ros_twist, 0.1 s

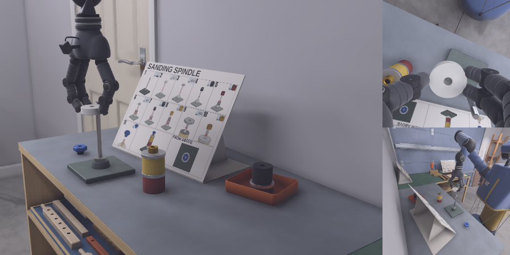R 603 66 206, 0 0 -100, -66 75 0, 48, tips 0 -35 176, 15 36 178, -15 36 178. Base. Camera 592 -1005 425, 22 94 -26, 97 -23 1

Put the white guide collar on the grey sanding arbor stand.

twist: {linear: {x: 0.030, y: 0.196, z: 0.088}, angular: {x: 0.00, y: 0.00, z: 0.00}}
gripper: {position: 0.034}
thumb: {thumb_x: 0.000, thumb_y: 0.000, thumb_z: 0.000}
index: {index_x: 0.000, index_y: 0.000, index_z: 0.000}
middle: {middle_x: 0.000, middle_y: 0.000, middle_z: 0.000}
cmd_vel: {linear: {x: 0.000, y: 0.000}, angular: {z: 0.00}}
